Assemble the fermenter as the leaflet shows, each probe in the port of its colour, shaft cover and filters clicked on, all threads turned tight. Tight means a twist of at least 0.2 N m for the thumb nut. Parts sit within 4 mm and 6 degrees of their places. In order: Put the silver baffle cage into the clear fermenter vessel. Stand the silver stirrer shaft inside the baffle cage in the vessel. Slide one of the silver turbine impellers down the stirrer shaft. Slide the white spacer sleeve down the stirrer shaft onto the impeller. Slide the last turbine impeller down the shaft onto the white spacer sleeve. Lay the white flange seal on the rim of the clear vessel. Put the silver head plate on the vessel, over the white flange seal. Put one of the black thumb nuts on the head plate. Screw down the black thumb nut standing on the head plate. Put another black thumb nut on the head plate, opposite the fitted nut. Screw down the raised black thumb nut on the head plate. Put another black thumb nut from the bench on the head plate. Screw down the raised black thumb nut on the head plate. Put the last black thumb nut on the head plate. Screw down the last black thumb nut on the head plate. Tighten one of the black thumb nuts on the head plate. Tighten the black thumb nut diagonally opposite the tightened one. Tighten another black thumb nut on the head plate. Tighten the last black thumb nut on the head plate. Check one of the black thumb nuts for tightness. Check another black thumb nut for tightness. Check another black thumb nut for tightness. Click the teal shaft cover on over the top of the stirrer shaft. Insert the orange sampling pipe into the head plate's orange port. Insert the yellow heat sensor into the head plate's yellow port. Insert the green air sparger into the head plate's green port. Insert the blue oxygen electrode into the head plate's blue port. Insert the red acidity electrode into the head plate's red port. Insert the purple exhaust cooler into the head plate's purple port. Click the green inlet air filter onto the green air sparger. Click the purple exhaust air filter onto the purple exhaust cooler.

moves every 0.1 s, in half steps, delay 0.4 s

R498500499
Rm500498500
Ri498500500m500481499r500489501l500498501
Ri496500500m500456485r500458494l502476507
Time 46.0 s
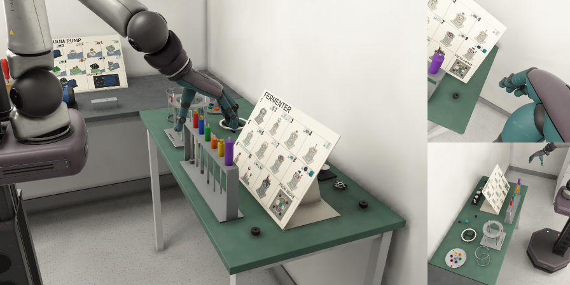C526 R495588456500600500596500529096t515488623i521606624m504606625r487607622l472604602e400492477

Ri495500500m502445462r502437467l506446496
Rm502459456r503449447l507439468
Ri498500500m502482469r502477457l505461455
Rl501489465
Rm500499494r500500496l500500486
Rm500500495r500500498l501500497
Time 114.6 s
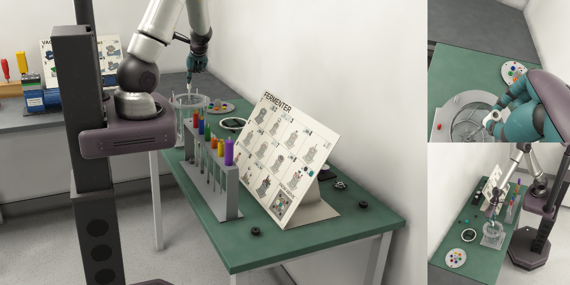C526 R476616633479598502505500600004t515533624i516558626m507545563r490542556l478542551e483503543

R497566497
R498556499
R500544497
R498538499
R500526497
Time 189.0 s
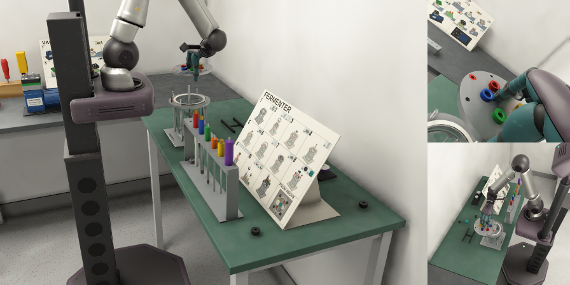C526 R478608638482592534460461583081t518496625i521578629m503605625r485598622l472596606e455498592

R497534482e552534509
R496520492e535526505
Re522516502
hold
hold
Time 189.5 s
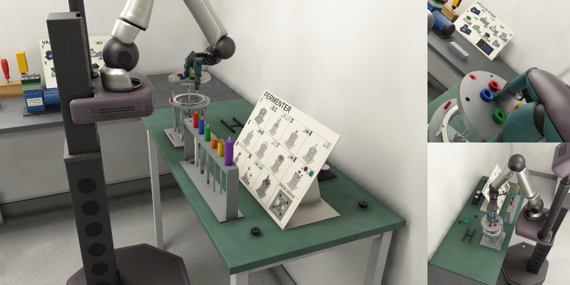C526 R478613624476592530448462576081t518496625i521578629m503605625r485598622l472596606e462501591

hold
R500488497
hold
R500488497507500504500
R501492496509498505500
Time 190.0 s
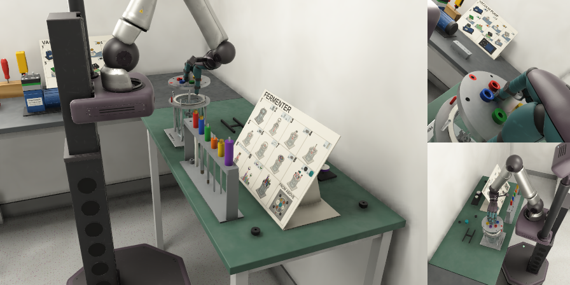C526 R478616624476592529447462576081t518496625i521578629m503605625r485598622l472596606e465503592

R501498496508494509500
R502504494506494508500
R502506494505494507500
R499504494
R498502496
R498502496
R500502497
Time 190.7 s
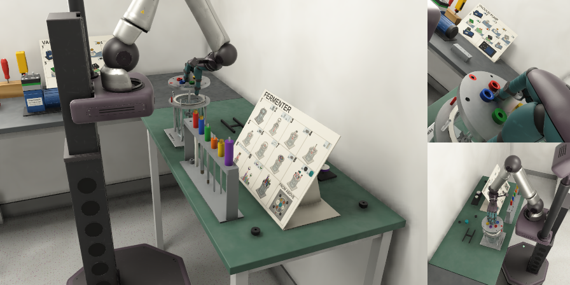C526 R478618624472591530447459575081t518496625i521578629m503605625r485598622l472596606e468505593

R501500496
hold
hold
hold
R498490496506500502500
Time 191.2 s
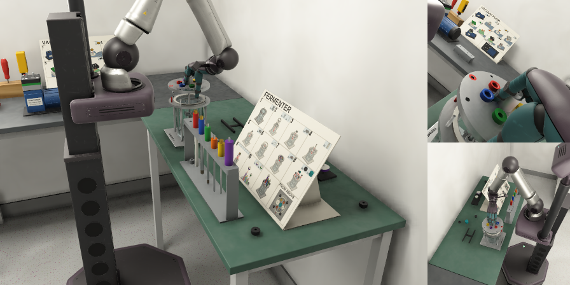C526 R478620624471591530447459574081t518496625i521578629m503605625r485598622l472596606e471507594

hold
hold
hold
hold
hold
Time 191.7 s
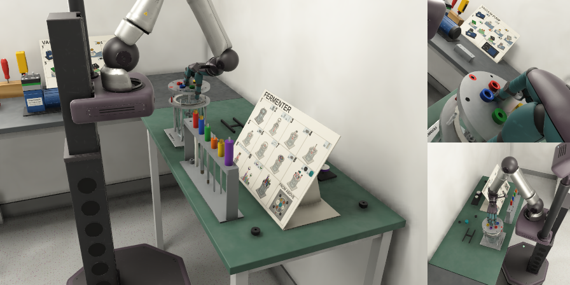C526 R478621624470591530447458574081t518496625i521578629m503605625r485598622l472596606e472508594

R497488495
hold
hold
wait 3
R500494497
R501500496504500498500
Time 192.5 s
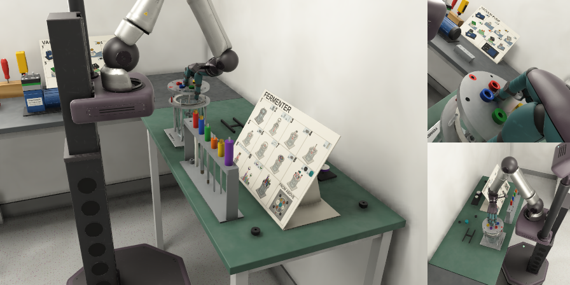C526 R477621623470591530447458574081t518496625i521578629m503605625r485598622l472596606e473508594

R501504496
R501504496501500498500
R499504494
R498504496503500500500
R498504496
R500504497
R501504496
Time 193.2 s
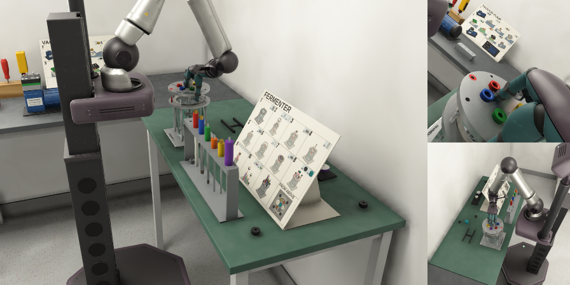C526 R478623623471591529446459574081t518496625i521578629m503605625r485598622l472596606e473509594

R501504496
R501502496
R498498496
hold
hold
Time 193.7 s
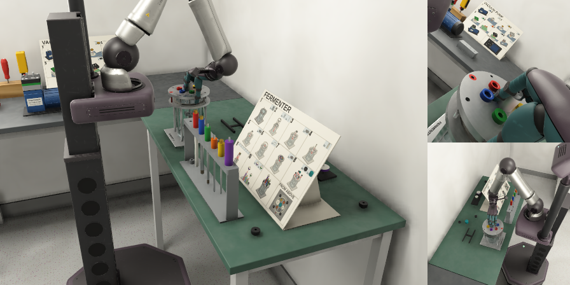C526 R477626623472592528446460574081t518496625i521578629m503605625r485598622l472596606e475510595

hold
hold
R500502497500500500500t499523502m501489501r502497500
Rt500502500i500501500m500499500r500499500
R500504497t500498500i500502500m500502499r500502500l500502499
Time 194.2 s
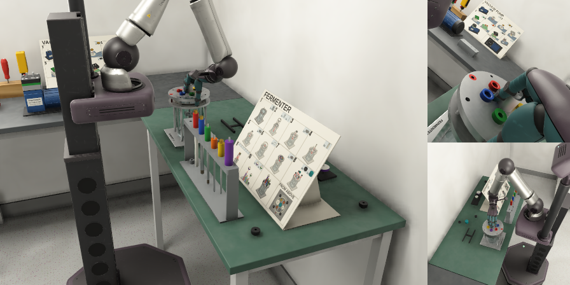C526 R477628623472592528446460574081t518496625i521578629m503605625r485598622l472596606e477511596

R499502494t500501501i500502500m500500499r501501500l500501500
R499508494t499501501i499504500m500503499r500503500l500502499
R500510497t499492497i499514496m500516491r500518494l500513492
R500510497t499473484i498526492m501518487r501525489l500517489
R500502497t496476486i499536489m501518487r503520490l500513492
R500480497t497489493i499535484m501507495r502504498l500504497
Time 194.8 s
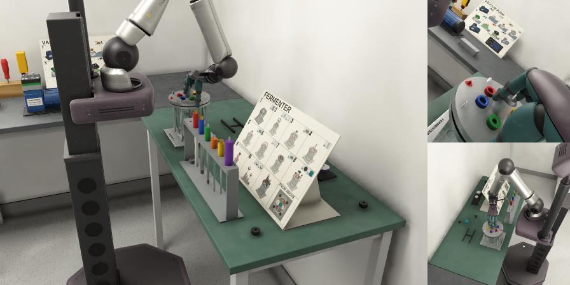C526 R477629623472592528446461575086t519492625i521579629m503607625r485599622l472597606e477512596

R498456496t498504502i501516492m500499502r502494504
R498428496t500509506i501500500m500493506r501492505
R497412497t501507504i501493505m500491507
R497416497t500505503i501493504m500491506
R497430497t502503501
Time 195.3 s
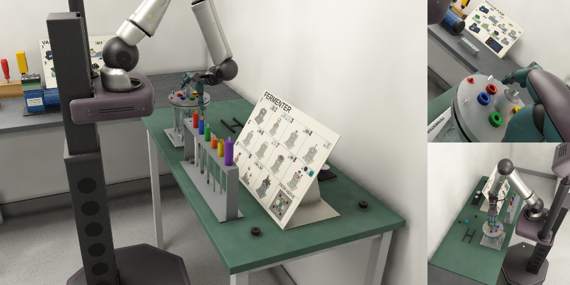C526 R478630623472592528446460574096t516469612i520617619m504627611r487623612l472613596e478513596

R498456499
R498476499500500500500
hold
hold
hold
